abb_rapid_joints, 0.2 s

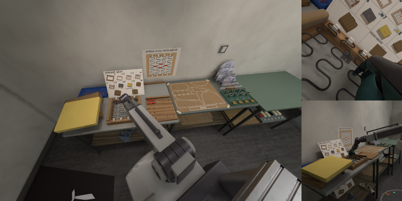R joints -3 76 77 -18 -53 35, 664 4 859, -15 3 -99, 90 -41 -15, 43, tips 15 5 122, 15 94 121, 7 33 73, -8 29 67, -17 31 59. Torso joints 706. Base. Camera 20 131 1683, 55 -34 -76, -52 -85 0
MoveAbsJ [-3.2,76.3,76.6,-18.0,-53.0,34.9], vmax, fine, tool0;
g_MoveTo 43.3;
Set_thumb [14.7,5.0,121.8];
Set_index [15.1,93.9,121.0];
Set_middle [7.0,32.6,73.0];
Set_ring [-8.1,28.7,67.2];
Set_little [-16.9,30.7,58.5];
Set_torso [706.5];
Set_base [0.0,0.0,0.0];

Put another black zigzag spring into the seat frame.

g_MoveTo 44.4;
Set_thumb [14.8,4.6,121.9];
Set_index [14.3,94.1,121.2];
Set_middle [7.0,32.6,74.4];
Set_ring [-9.2,28.7,67.1];
Set_little [-16.5,30.7,59.2];
Set_base [0.1,-0.3,0.0];
